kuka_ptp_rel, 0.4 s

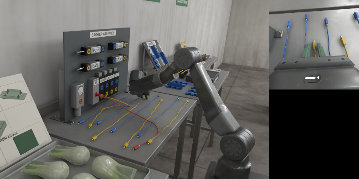R joints 13 48 70 -52 60 100, 647 -336 17, 4 -71 -71, -100 -5 0, 24. Torso joints 295. Base. Camera 52 1123 538, 40 -87 -29, -90 -43 6

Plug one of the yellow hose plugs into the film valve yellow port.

PTP_REL {A1 0.00, A2 0.03, A3 -0.06, A4 0.03, A5 0.06, A6 -0.08}
GRIP(0.0)
